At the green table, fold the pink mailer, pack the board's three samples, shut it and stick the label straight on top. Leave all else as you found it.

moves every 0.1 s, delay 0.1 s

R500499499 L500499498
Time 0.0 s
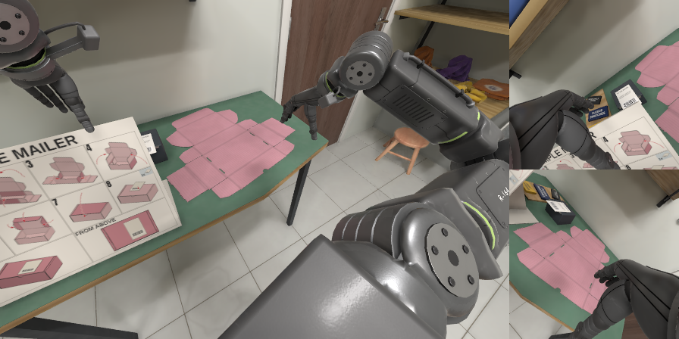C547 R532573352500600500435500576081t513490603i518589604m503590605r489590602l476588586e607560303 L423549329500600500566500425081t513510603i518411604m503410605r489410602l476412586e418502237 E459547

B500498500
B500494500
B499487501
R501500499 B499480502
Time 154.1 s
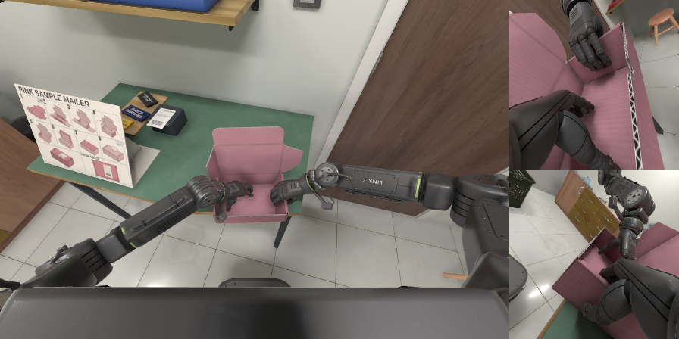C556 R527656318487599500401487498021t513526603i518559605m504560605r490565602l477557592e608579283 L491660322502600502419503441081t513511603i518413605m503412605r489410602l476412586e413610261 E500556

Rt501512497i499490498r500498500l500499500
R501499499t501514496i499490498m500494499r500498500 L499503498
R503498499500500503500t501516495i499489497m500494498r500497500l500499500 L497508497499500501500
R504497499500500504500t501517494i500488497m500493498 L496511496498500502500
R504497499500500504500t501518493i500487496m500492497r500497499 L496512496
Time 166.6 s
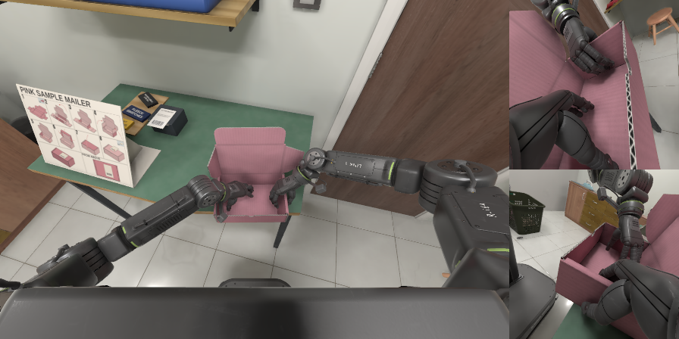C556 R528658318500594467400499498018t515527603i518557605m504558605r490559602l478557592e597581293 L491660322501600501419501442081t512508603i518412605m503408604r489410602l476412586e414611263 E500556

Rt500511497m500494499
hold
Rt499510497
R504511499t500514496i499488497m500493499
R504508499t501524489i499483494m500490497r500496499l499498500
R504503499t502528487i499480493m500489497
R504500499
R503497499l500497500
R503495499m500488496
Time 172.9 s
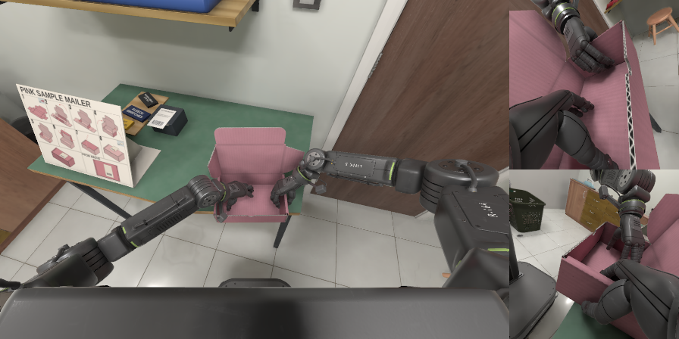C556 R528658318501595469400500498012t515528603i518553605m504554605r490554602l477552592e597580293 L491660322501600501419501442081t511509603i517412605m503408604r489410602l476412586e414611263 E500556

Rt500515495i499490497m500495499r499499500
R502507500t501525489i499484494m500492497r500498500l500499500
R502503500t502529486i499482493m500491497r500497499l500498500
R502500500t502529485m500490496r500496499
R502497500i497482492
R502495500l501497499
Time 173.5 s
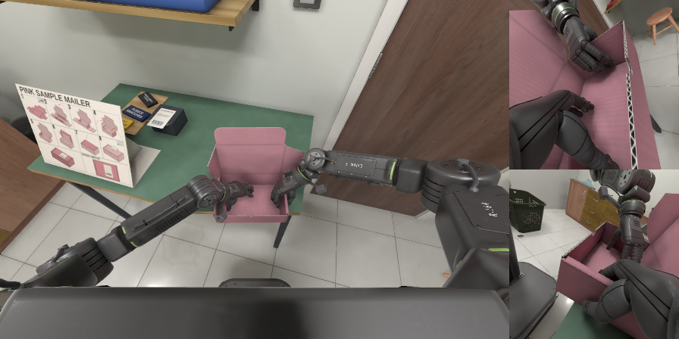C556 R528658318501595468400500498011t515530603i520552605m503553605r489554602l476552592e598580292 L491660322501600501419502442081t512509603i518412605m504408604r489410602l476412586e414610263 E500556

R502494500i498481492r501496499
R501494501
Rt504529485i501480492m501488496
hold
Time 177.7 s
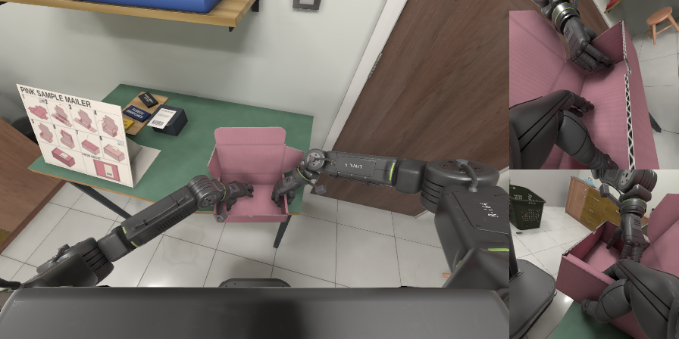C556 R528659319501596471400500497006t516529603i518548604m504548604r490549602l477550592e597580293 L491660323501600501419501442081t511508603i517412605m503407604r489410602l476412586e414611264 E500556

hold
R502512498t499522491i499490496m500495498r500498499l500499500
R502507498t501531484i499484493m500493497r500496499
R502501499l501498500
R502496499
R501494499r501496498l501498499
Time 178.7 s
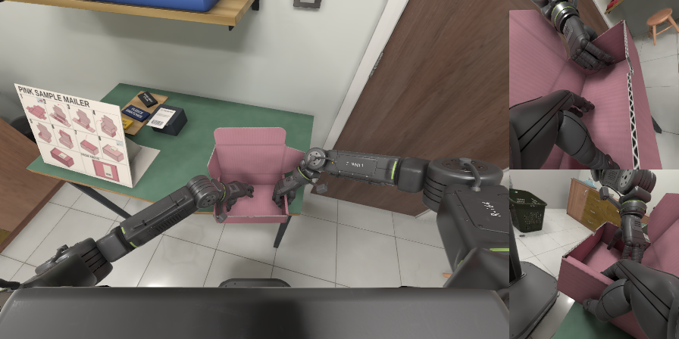C556 R529657317502595468400501497004t514531604i518547605m504548605r490548602l477547591e598579292 L491660321501600501419502442081t513510603i518413605m505409603r489410602l476412586e413610262 E500556

hold
hold
hold
R500501500
R501506500
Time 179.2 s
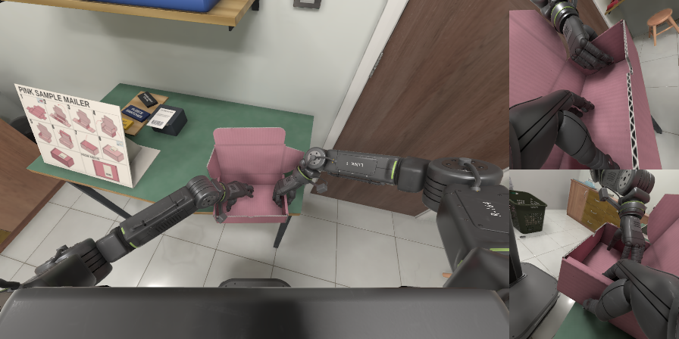C556 R529657317502594467400501497004t514531604i515547605m504547605r490547602l477548591e598579292 L491660321502600502419502442081t512510603i518413605m504409603r489410602l476412586e413610262 E500556

R501509500
R501509500t505532482i501482491r500497499
R501509500
R501509500
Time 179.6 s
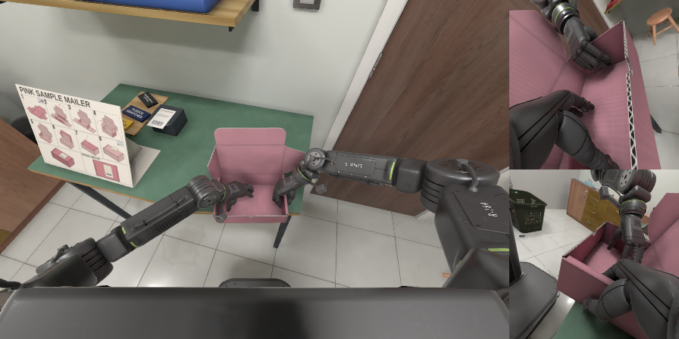C556 R529658318502595468400501497003t515531604i516547605m504547605r490547602l477548591e597580293 L491660322501600501419502442081t512509603i518413605m504408604r489410602l476412586e413610263 E500556

hold
Rt503532482i499483492r500496499
hold
hold
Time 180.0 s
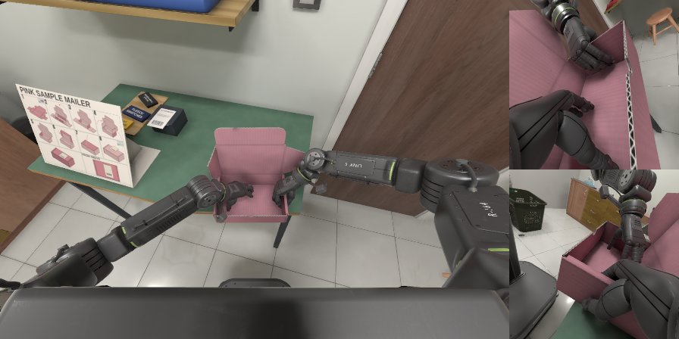C556 R528658318502595468400501497003t515531604i519547605m504547605r489547602l477547591e597580293 L491660322501600501419502442081t512509603i518412605m504408604r489410602l476412586e413610263 E500556

R501509499t501527487i497486494m500493497
R501510499t500524489i496488495m500494497r501497499
Rt500521491i496489496m499495498
R501511499t500520492i498490496m499496498
Rt500518492i500491496r500498499l500501500
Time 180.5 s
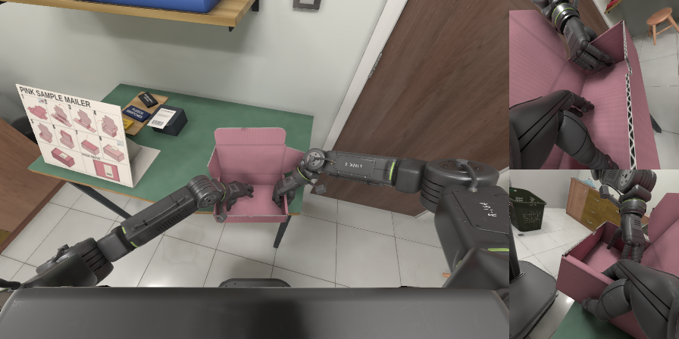C556 R528658318502595469400501497004t515530604i517547605m504547605r490547602l477547591e597580293 L491660322501600502419502442081t511509603i518412605m504408604r489410602l476412586e413611263 E500556

Rt500517493
R502511500t499517494i499492497m501497499
Rt499516494
hold
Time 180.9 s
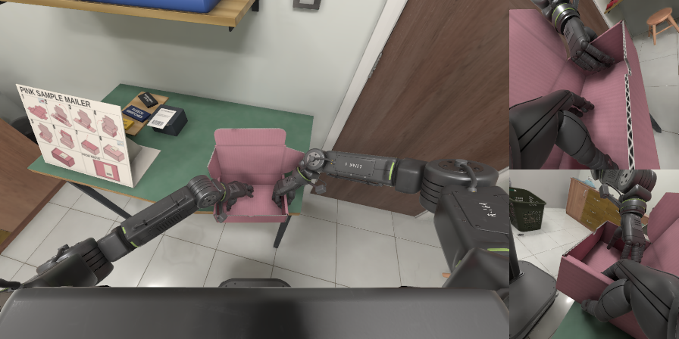C556 R528658318501595469400501497004t515530604i518546605m503547604r489546602l477548591e597580293 L491660322501600502419502442081t511509603i518412605m504408604r489410602l476412586e413611263 E500556

hold
Rt499515495i499493497r500499500
R502507499497502501500t499509497i500495498m500498499
R502499496499503501500t500502500i500499500m500499500r500499500
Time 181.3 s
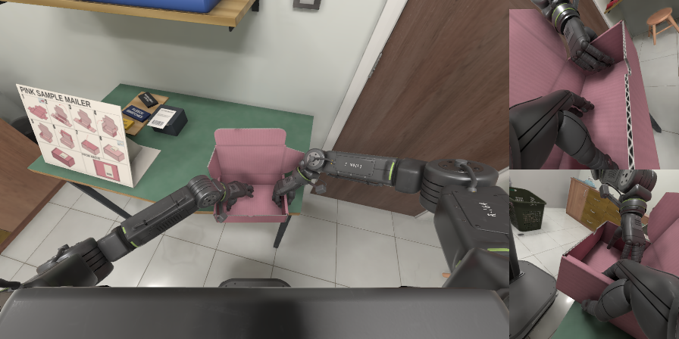C556 R528658319502595469400501497004t515530604i517547605m504547605r489547602l477548591e597580293 L491660322501600501419501442081t511509603i518412605m504408604r489410602l476412586e414611263 E500556

R502492495501503501500t500499500i500501500m500501500r500501500l500501500
R502489495505503500500t500499500i500501500m500502500r500502500l500502500
R502483495509503501500t501498500i500502500r500502499l500503500
R502474495515504504500t500497500i500502500m500502500r500502499l500503500e526478488
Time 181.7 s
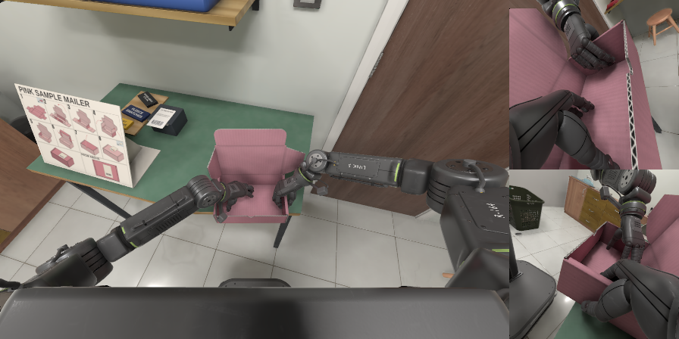C556 R529657317501596471400501499008t515528604i517549606m504549605r489549603l477549591e600579290 L491660321501600501419502442081t513510603i518413605m505409603r489410602l476412586e413610262 E500556

R502465496519505507500t499493500i500508499m500508499r500509500l500508500
R503458497521505511500t498488500i500515499m500513499r500515499l499510501
R508459498520505515500t498484500i500518499m500517499r501519499l500514501
R518467501514508518500t499481500i500518500m500518500r501513500l500517501
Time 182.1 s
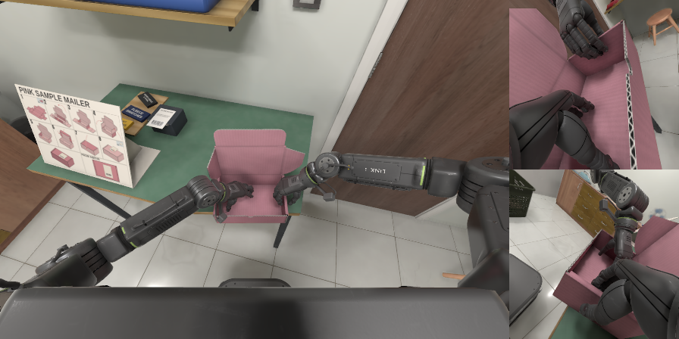C556 R529648316495599489400495503022t514522604i518557605m504557605r489558602l476557592e609572286 L491660322501600501419502442081t512510603i518413605m504409603r489410602l476412586e413610262 E500556

R529477505509510521500t499486500i500512500m500513500r500512500l500516499
R537485509506513522500l501510498
R540489511504514522500r500505500
R541490513504515522500l501502499
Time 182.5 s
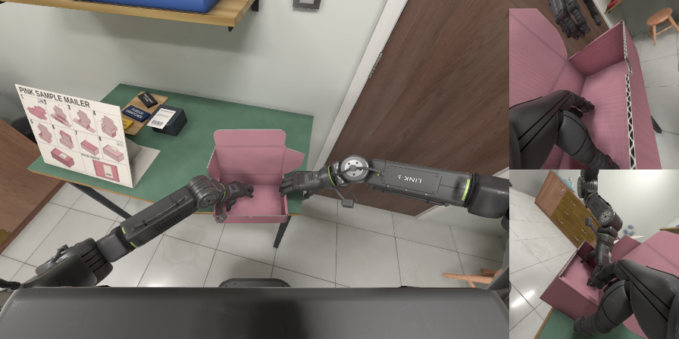C556 R536639318474597503404474511058t513504605i518575605m504575605r489574602l476576592e619571273 L490660322501600502419502442081t512510603i518413605m504409603r489410602l476412586e413610262 E500556

R538492516505515522500
R532495523506515522500
R526499531508514522500l500499500
R520502538509514522500
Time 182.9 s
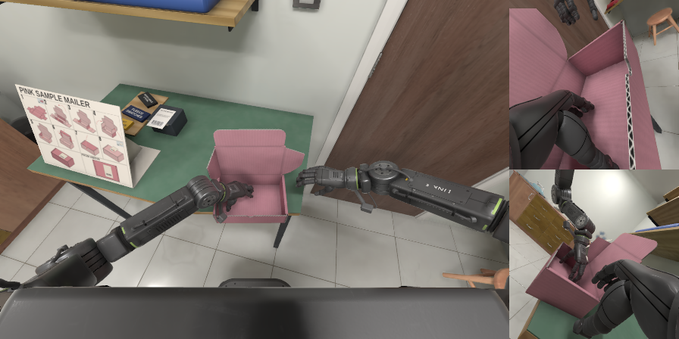C556 R547636322454588513415452523060t513503604i518575605m504575605r490576602l477577591e624574260 L490660322501600502419502442081t512510603i518413605m504409603r489410602l476412586e413610262 E500556

R517505542509515522500l500499501
R515506543510515521500
R512506543509515520500
R503506540509513518500l500501500
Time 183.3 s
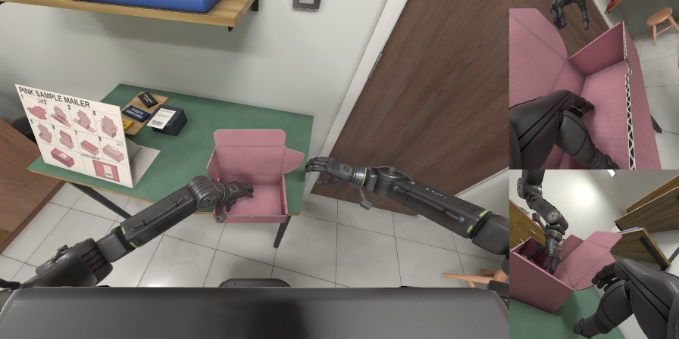C556 R552636335438573529433431529060t513503604i518575605m504575605r490576602l477577591e620584259 L490660322501600502419502442081t512510603i518413605m504409603r489410602l476412586e413610262 E500556

R488507535507511515500
R465507528505508511500
R455506516503506506500
R465504497501506502500
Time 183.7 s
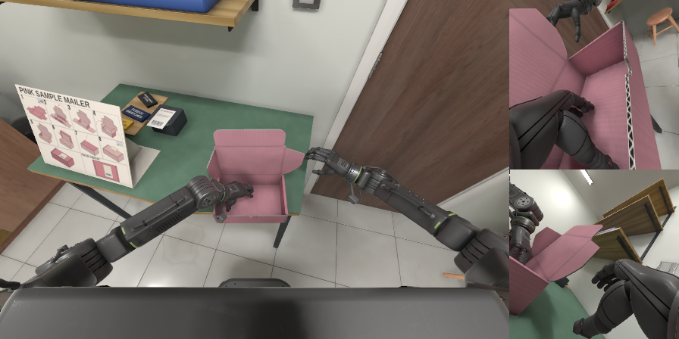C556 R551637347430558542450419530060t513503604i518575605m504575605r490576602l477577591e611595262 L490661322501600502419502442081t512510603i518413605m504409603r489410602l476412586e413610262 E500556

R483501480500507500500
R498498468499508499500
R503497463499509499500
R501497462498511498500
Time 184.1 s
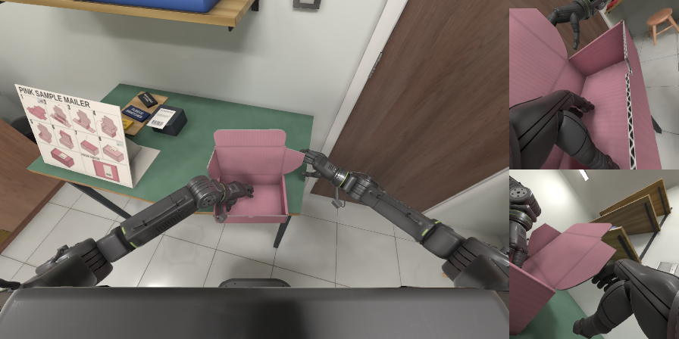C556 R543638344433557547454418533060t513503604i518575605m504575605r490576602l477577591e610599257 L491660322501600502419502442081t512510603i518413605m504409603r489410602l476412586e413610262 E500556

R496496463498514497500
R489494464497516496500
R483491467495518495500i501501501 L496511498
R477488471494519494500
